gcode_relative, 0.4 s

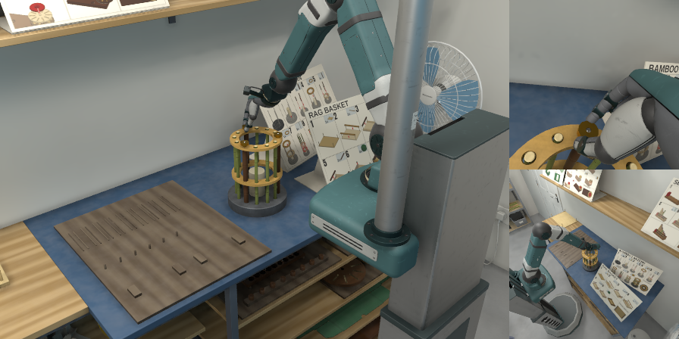R 627 -35 1094, 23 30 -93, 85 -53 4, 10, tips 16 29 124, 16 64 125, 7 44 67. Base. Camera -541 906 1764, 67 -56 -48, -65 -76 -2

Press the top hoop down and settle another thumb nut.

G91 G1 X-1.0 Y0.1 Z-0.3 A2.5 B-1.6 C-3.0 S0.0
M100 (thumb) -0.3 2.6 -1.2
M100 (index) 0.3 -3.3 -1.3
M100 (middle) 0.0 0.1 -2.8
